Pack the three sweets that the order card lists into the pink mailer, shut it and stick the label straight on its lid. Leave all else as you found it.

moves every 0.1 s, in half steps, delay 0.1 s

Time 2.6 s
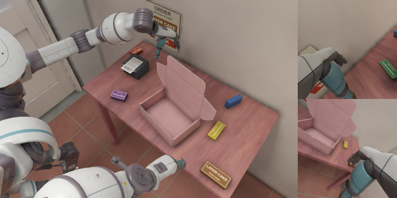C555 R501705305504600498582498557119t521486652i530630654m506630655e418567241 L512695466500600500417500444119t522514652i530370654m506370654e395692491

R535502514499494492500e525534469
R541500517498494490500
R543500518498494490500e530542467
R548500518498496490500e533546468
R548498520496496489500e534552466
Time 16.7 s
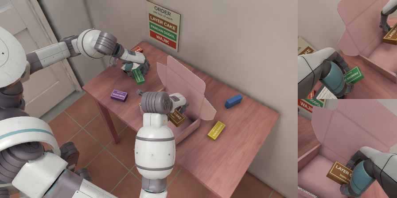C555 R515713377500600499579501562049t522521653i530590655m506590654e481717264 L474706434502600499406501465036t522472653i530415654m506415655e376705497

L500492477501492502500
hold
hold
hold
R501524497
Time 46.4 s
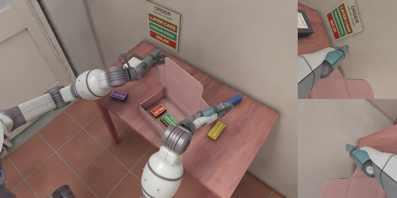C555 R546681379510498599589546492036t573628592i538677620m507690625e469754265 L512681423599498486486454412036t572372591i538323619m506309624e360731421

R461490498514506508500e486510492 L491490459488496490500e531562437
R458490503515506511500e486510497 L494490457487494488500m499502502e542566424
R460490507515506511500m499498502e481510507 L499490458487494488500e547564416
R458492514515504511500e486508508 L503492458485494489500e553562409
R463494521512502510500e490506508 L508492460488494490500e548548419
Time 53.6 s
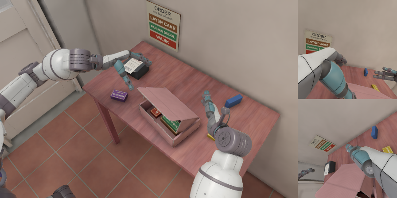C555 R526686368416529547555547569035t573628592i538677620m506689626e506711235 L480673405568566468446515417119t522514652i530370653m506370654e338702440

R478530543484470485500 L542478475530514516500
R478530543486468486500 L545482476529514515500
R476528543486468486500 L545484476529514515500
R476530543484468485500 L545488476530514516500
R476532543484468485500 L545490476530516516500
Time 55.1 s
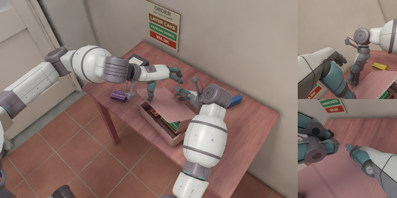C555 R511710384416553487525558577035t573628592i538677620m506689626e507702271 L505678386527596512412529463119t522514652i530370653m506370654e382678435

L468592474494500511500
L475590480494500511500t499501500e482538498
L481580484497500510500
L487570488498500507500
L490568491496500506500
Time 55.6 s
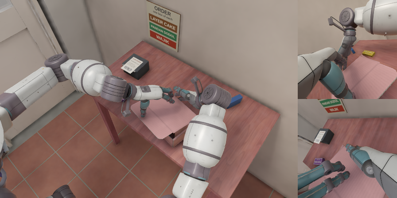C555 R511710384416553487525558577035t573628592i538677620m506690626e507702271 L496701379518598508410519462119t521513652i530370653m506370654e378689435

L493564494498500505500
L494562496500500504500e487524499
L497554497501500497500t501501500
L498544501504500488500
L500536504509500479500
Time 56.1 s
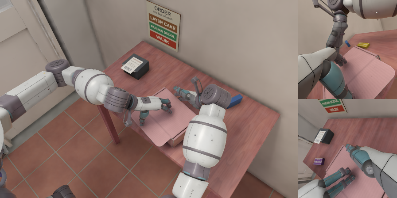C555 R511710384416553487525558577035t573628592i538677620m506690626e507702271 L494718377515599506409516461119t520513652i530370653m506370654e374697434

L503532507513500472500t502502499
L505526509513500467500
L505522509511500472500
L505516507507502480500t502500500e473522497
L506510504e485508501
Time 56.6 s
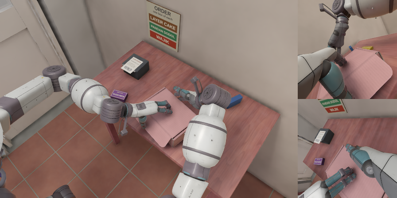C555 R511710384416553487525558577035t573628592i538677620m506690626e507702271 L495723379535593515415538464119t522516651i530370653m506370654e366706434

L503506503502500495500t501497501
L503506503
Lt501496501
Lt501495501
Lt501493501
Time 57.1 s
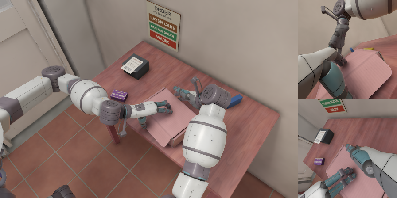C555 R511709384416553487525558577035t573628592i538677620m506690625e507702271 L496724379538591516416541465119t522516651i530370653m506370654e364706434

R501502502 Lt501494501
Lt501494501
R500502500
Rm501498503
Rm501497503
Rm501497504 Lt500496501
hold
Rm500497504 Lt499495501
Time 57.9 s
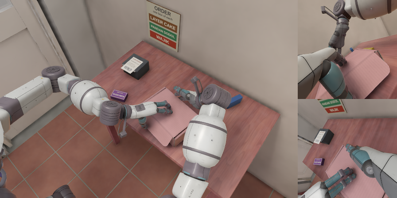C555 R511710384416553487525558577036t573628592i538677620m507691624e507702271 L496724379539591516416542465119t523512651i530370653m506370654e364707434

Rm500497503 L503502503
hold
Rm499497503
Rm499496504
hold
hold
Rm500496505 Lm499500500
hold
hold
R499502498498500501500
Lt499496501
Rm499496505
Lm500500501
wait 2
Rm498496504
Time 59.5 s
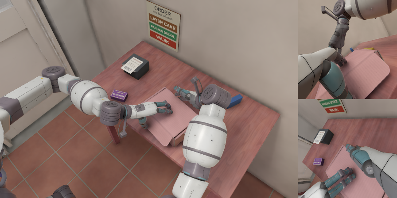C555 R511710384416554488526558577036t573628592i538677620m507690625e507702271 L496724379539591516416542465119t522512651i530370653m505370655e364707434

Lm501500499
Rm498495505 L509498507501500497500
L516492513503500497500
L516486515
L516480513501502497500
R497500499 L516476509499508498500t498494501
L515472505500512500500
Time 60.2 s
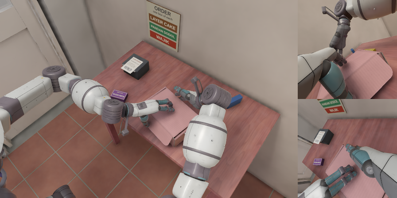C555 R511710384416554488526558578035t573628592i538677620m506690625e507702271 L499722381539590516416543465119t522513651i530370653m506370654e365706434

L514468503500518500500
Rm500495506 L513464499500524500500t497494501e489462517
L512462498501528502500e490454519
L513460495499530503500e492452518
L512460493499532503500
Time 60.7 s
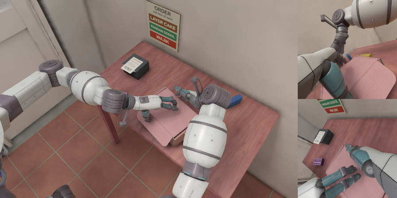C555 R511710384416554488526558577036t573628592i538677620m505690625e507702271 L502714380540591509411541481119t522512651i530370653m506370654e364698437

Rm500495506 L513462495499532503500t498496501
Rm500496504 L511464496499528503500
L509468496499524503500
Rm500498502 L505478496t501502500
Rm500499501 L502490499500506500500t501503500
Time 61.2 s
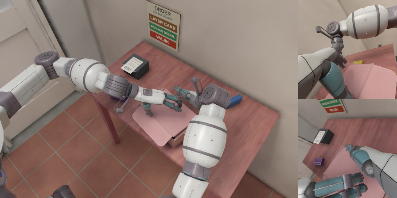C555 R511710384416553487525558577034t573628592i538677620m506687629e507702271 L504706378537593498407537504118t520508652i530370653m506370654e364687440

Rm500500501 Lt501503500
Rm500500499 Lt501503500
Lt501503500
Rm500499500
hold
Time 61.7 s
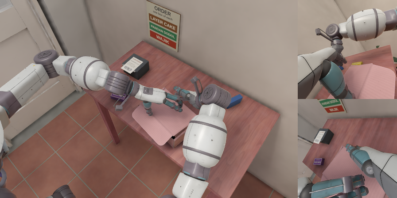C555 R511710384416553487525558577034t573628592i538677620m506687628e507702271 L504704378537593497407537507119t521513652i530370653m506370654e364686441

Rm500501499
hold
Rm500501499 L494500496500494500500
Rm500501499 L480502488500486500500
Rm500501499 L466504479500478500500
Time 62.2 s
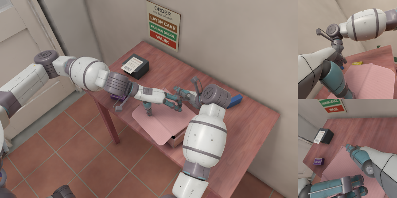C555 R511710384416553487525559577035t573628592i538677620m506689626e507702271 L503704377537593499407537502119t522514652i530370653m506370654e364687440

L456508474500470500500e500518496
L451514474500468500500
L450522476500466500500
L457530482501468502500
L470534490503476501500
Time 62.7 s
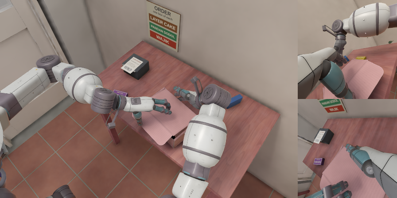C555 R511710384416553487525559577035t573628592i538677620m506689626e507701271 L491708371537593508410538478119t522514652i530370653m506370654e364692439

L484538498503482501500
L492540501501486502500e507520491
L496532501501490502500e505512496
L498514501
hold
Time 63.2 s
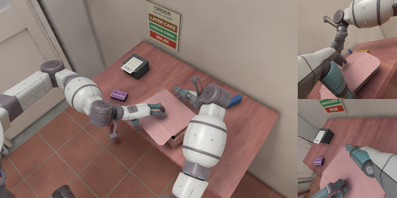C555 R511710384416553487525559577035t573628592i538677620m506689626e507701271 L488717371535593514414538466119t522514652i530370653m506370654e366699436

hold
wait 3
L499500503
hold
hold
hold
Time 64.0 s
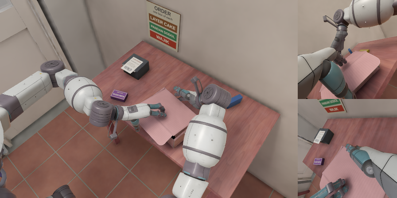C555 R511710384416553487525559577035t573628592i538677620m506689626e507702271 L488717372535593514414537466119t522514652i530370653m506370654e366699436

L500498500503500490500
L501494504506500483500
L503490507508500477500
L506488510510500475500
L513488512507504480500
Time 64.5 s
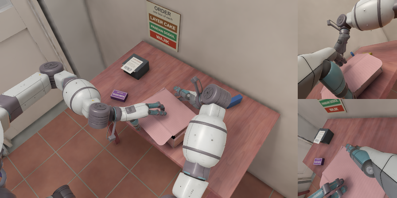C555 R511710384416553487525559577035t573628592i538677620m506689626e507702271 L488715373544588517418548468119t522514652i530370653m506370654e363702436

L518490514504508488500e482496505
Rm500500501 L525488516502512493500e486482509
L527486515501514497500
L527484515501516497500t499496501
Rm500498502 L527484515499518498500
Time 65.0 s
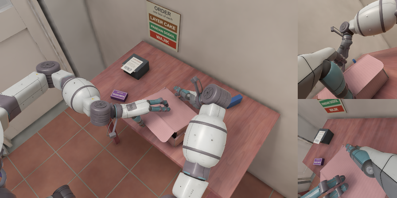C555 R511710384416553487525558577036t573628592i538677619m506692624e507702271 L494712376554582517421557476119t522517651i530370653m506370654e359700438

Rm500499502 L527482515500522500500t498494502
Rm500498502 L528482513501524502500t498493502
Rm500497503 L528484511499528503500
Rm500497503 L527484509498530505500t498493502e493446516
Rm500496504 L524488506498528505500e499446513
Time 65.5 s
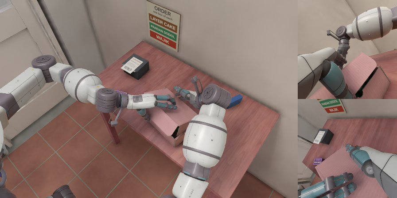C555 R511710384416553488526558577036t573628592i538677619m506691624e507702271 L501707378555583506417556492119t522515651i530370653m506370654e356693441

Rm500496505 L519492504500522504500m499500500
hold
hold
hold
Rm501496505
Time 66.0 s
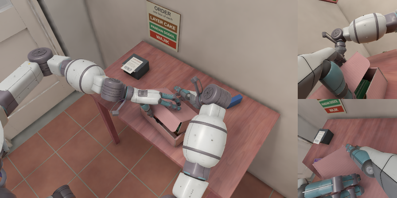C555 R511710384416553488526558577036t573628592i538677619m506690625e507702271 L504706378553585498415553505119t521513652i530370653m505370654e356684443

L503500501
Lt499497500
Lt499498500
hold
Rm500496504
Lt498499500
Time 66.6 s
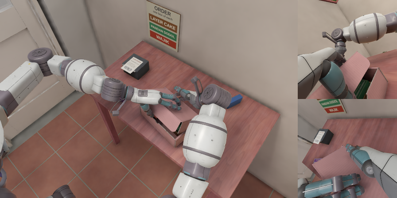C555 R511710384416553488526558577035t573628592i538677619m507689626e507702271 L504706378553585497415553504119t522512652i530370653m505370654e356684443

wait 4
Lt499497500
L500500500500502500500t499496500
hold
Lt498496501
hold
Rm499497504
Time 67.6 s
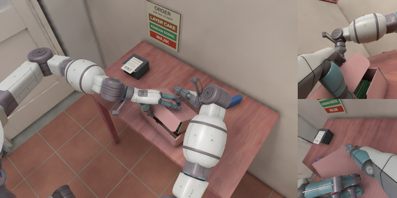C555 R511710384416553488526558577035t573628592i538677619m507689626e507702271 L504706378553585497415553505119t522510652i530370653m505370654e356684443

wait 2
Rm500496504
Rm500497503 Lt498498500
Rm500496503 L506502500501504502500
L511504500501506508500t499499500
L517506500501510513500
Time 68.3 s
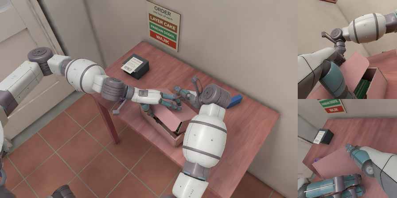C555 R511710384416553487526558577035t573628592i538677619m506689625e507702271 L505706378551586497414551506119t522509652i530370653m505370654e357683443

Rm501495505 L521508498501512515500
L518508497502512516500
Rm501495506 L516508496503512520500
L514510497504512522500
L512514493502510523500i501504502
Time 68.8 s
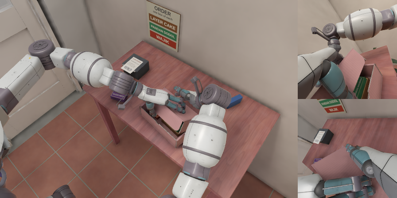C555 R511710384416553487526558577034t573628592i538677619m506688627e507702271 L508708378538592494409538515119t524510652i528366652m505370654e364672443

Rm501497504 L510516492503508525500t496498500i502507503e539452491
Rm501498503 L508520493506508528500t495498500i503510504
Rm502499502 L507518495507506525500t494498500i503508503
Rm502500501 L504516494505504519500i502506502
Rm501500501 L501514497503502514500t494498500
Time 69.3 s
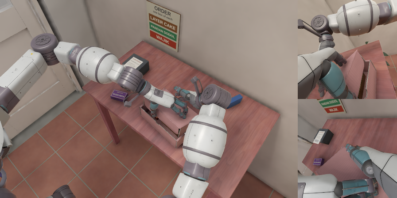C555 R511710384416553488526558577035t573628592i538677619m506689627e507702271 L509711376521598495405522520119t524510652i530371654m505370654e372663441

Rm501500500
Rm501498502 Li502505502
Rm501497503 Lt494498500
Lt493497500
Rm501498502
Rm501497503
Rm501499501 Lt493497500
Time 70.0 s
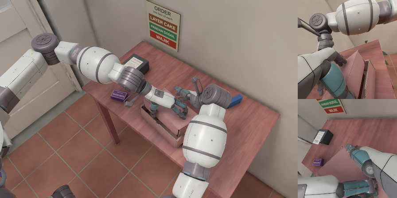C555 R512710384417554488526558577036t573628592i538677620m506690626e507701271 L509711376520598495404520520119t523510652i530370654m505370654e373662440

Rm501497502
Rm501499500 Lt493497500
Rm501497501
Rm501498499 Lt492497500
Rm501499498
Rm501497500
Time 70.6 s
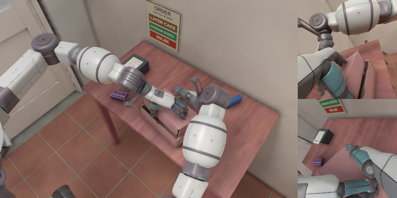C555 R511710384416554488526558577035t573628592i538677619m506690624e507702271 L509711376520598495404520520119t520510652i530370654m505370654e374662440

Rm502497501 Lt495497500
Lt496497500
Rm501498503
Lt497497500
Rm501498504
Rm501497504 Lt497498500
